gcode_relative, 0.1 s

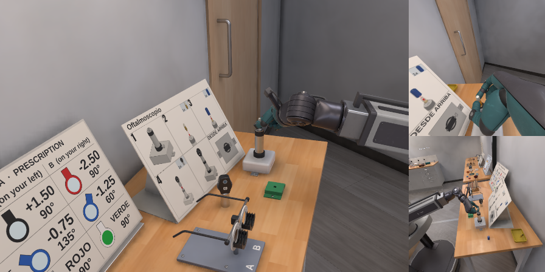R 670 159 152, 76 13 -64, 17 -99 0, 0, tips 17 37 104, 19 56 103, 7 32 73, -8 29 67, -17 31 59. Base. Camera 125 1098 646, 57 -70 -44, -79 -61 -5

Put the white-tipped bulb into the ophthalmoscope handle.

G91 G1 X0.1 Y0.2 Z-1.7
